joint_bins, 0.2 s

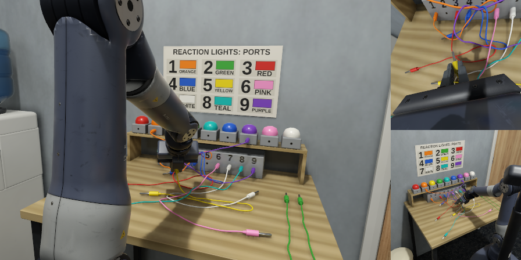R joints 3 13 106 40 27 -56, 532 45 903, 62 27 -74, 39 -92 -1, 13. Torso joints 340. Base. Camera -175 -219 1175, 94 28 -20, 29 -96 3

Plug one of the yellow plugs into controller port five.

119 128 125 63 110 222 0 128 128 128 128
